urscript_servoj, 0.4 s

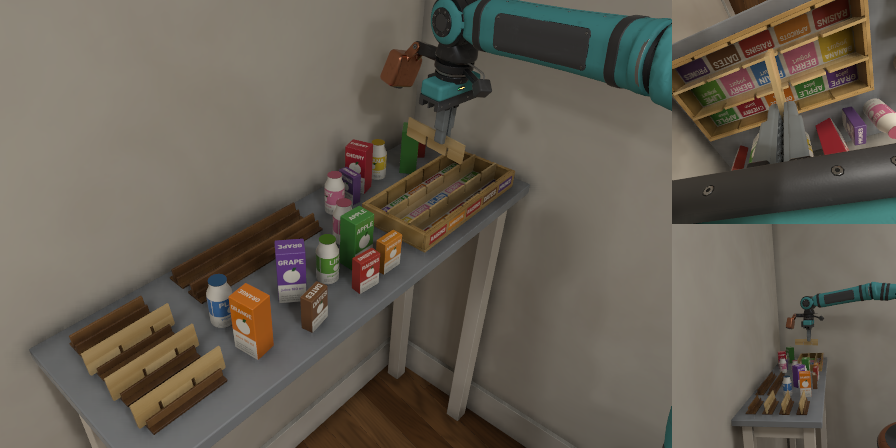R joints -2 2 94 1 81 -9, 690 24 169, 4 2 -100, -18 98 1, 3. Camera -95 701 685, 71 -40 -58, -49 -87 0
servoj([-0.0327, 0.0387, 1.6464, 0.0157, 1.4146, -0.1529])
rq_move(248)

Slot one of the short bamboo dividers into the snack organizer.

servoj([0.0585, 0.0554, 1.7403, 0.0104, 1.3038, -0.3662])
rq_move(255)
